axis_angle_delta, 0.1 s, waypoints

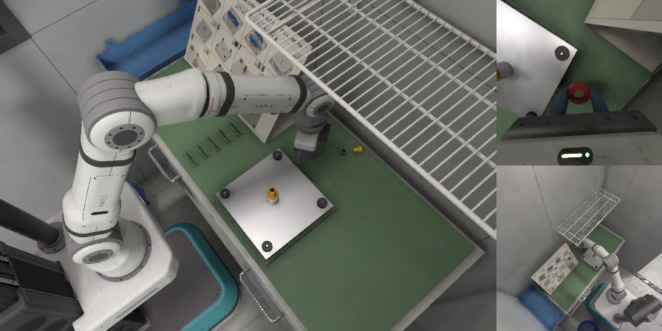R 592 -130 74, 1 0 -100, 81 59 1, 40. Base. Camera 262 -434 868, 21 41 -89, 80 -60 -9

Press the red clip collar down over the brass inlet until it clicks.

position: -4.0 -2.1 2.6; rotation: 0.05 0.16 -0.99 3.0; gripper: 3.0
base: 0.0 0.0 0.0
